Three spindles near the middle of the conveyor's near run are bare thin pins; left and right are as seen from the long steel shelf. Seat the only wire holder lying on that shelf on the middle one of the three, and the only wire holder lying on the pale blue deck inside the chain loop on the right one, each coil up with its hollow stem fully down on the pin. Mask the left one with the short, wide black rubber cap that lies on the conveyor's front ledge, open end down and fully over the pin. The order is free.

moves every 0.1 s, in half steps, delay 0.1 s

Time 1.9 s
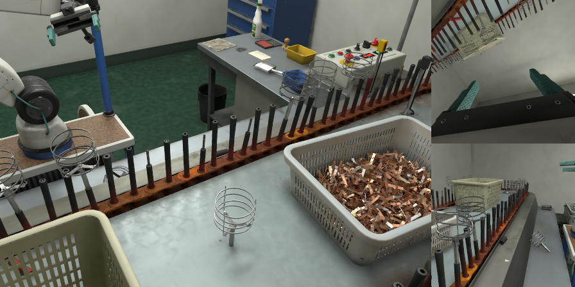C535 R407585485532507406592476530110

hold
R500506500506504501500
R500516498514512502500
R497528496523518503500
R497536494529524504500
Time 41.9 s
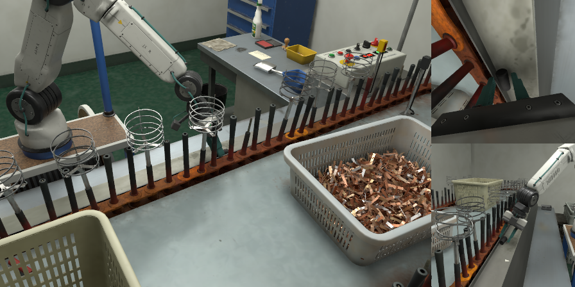C535 R505673475540589480458537583035

hold
R500502500500500500495
hold
R500502500500500500495
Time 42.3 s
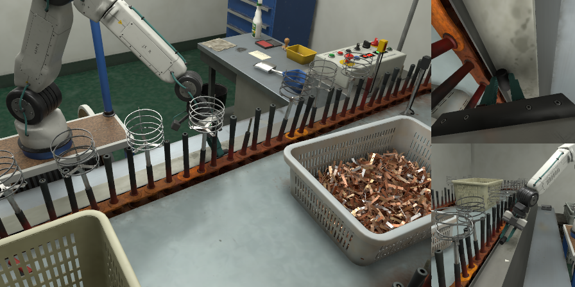C535 R505673475540589480459537583025

hold
R500502500500500500495
hold
R500500502502500500495
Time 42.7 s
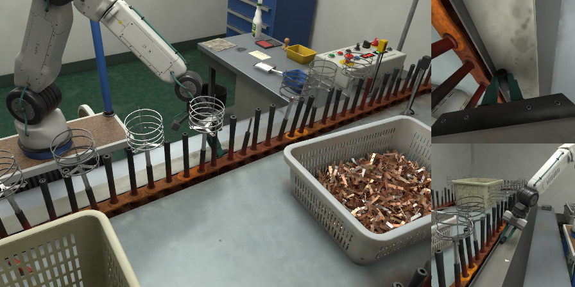C535 R505673475541589480459538583021

R499488504
R497472505500500500505
R495460507
R493456509500500500505
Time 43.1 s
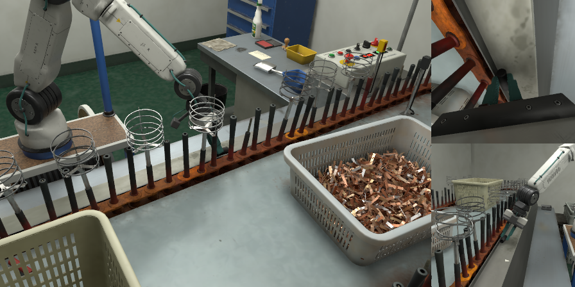C535 R505668476541589480459537583018

R495464507
R497476505500500502505
R500490502
R500496500500500500500
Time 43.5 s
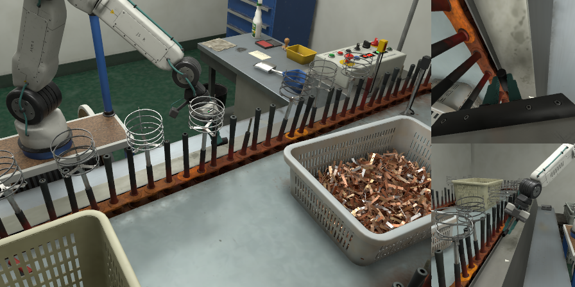C535 R504662477540590480458537583017

R500498500500500498505
hold
hold
R504486501492494503500
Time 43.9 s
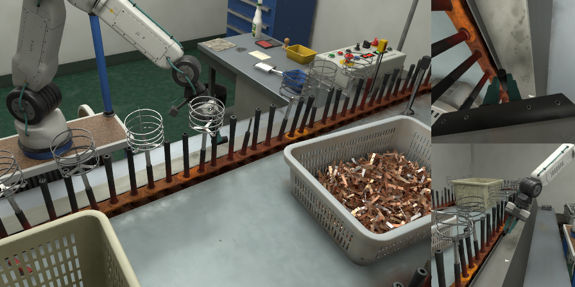C535 R504662477541589480459537583017

R509472505483486507500
R511460508475478508500
R514458510469474511500
R516454510464470513500
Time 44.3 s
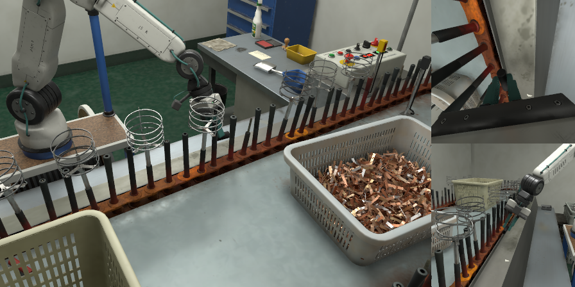C535 R506656479539588472447546571017

R520456509460466514500
R519462505459466512500
R519470503460466514500
R518476501458464514500
